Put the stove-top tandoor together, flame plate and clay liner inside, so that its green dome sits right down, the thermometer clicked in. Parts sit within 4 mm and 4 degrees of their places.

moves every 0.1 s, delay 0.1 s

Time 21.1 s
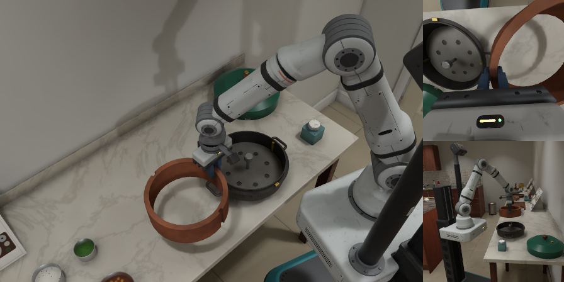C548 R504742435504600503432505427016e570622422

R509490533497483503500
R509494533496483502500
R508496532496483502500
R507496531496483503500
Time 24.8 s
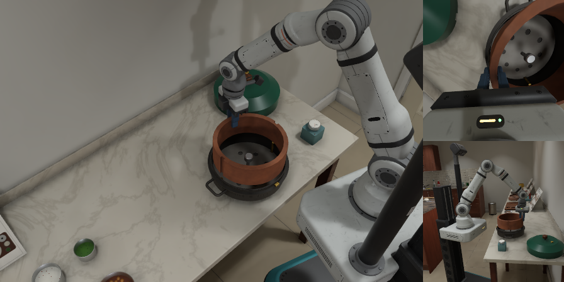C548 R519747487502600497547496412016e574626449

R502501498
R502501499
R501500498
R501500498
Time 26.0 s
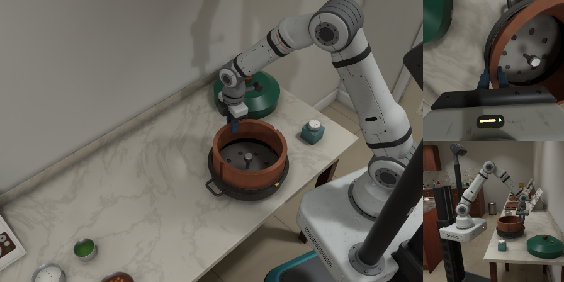C548 R519753487501600496547496412016e571629451

hold
hold
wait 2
R502496497
hold
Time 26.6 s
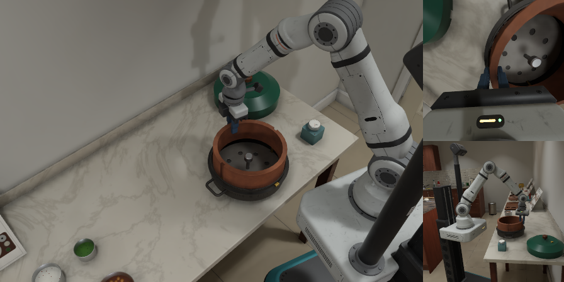C548 R519754487501600496547496412016e571629451

hold
hold
R502502498
R502509498
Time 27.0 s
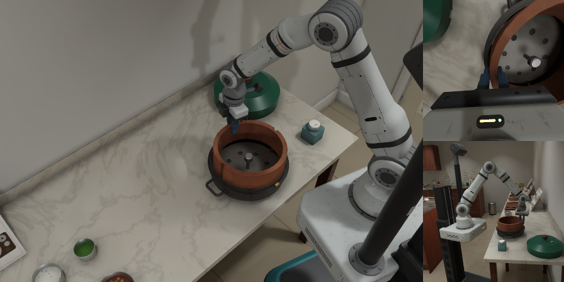C548 R519754487501600497548496412016e571629451

R502513498497500498500
R501511498
R502507497
R502502498497500498500
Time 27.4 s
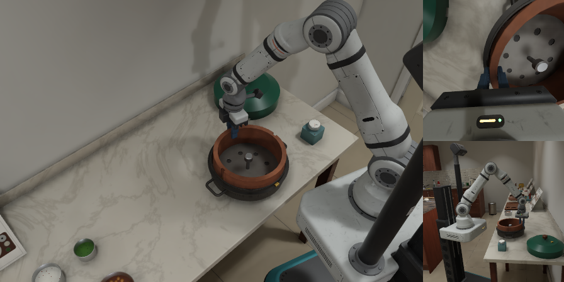C548 R519760487500600498548498412017e568632453

R501498499498500499500
R501500500504500502510
R500501501505500503500
R500500500503500502500
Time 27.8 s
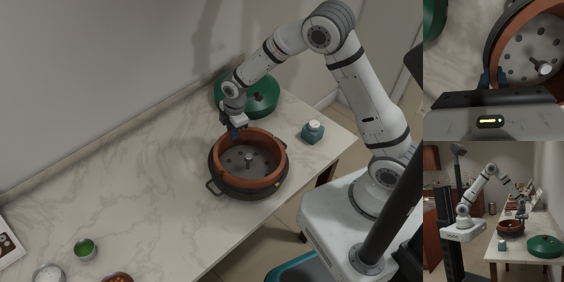C548 R519762487498600502548503412017e568631452

R500496500503500501497
R500499500502500500490
R501502500499500500500
R501503500497500499500
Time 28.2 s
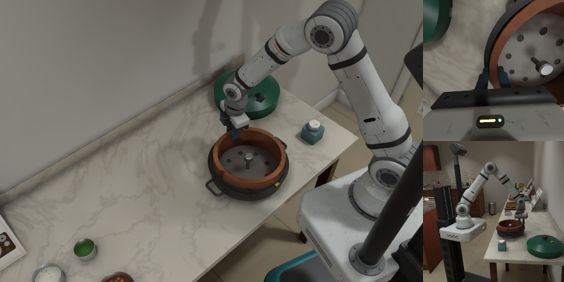C548 R519761487497600506548507412018e568631451

R501503500498500498500
R500502500498500498500
R500501500497500499500
R500501500497500499500
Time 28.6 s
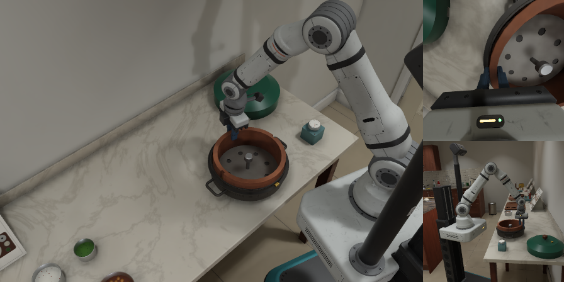C548 R519762487499600502547502412017e567632452

hold
hold
hold
hold
R500491500500500500513
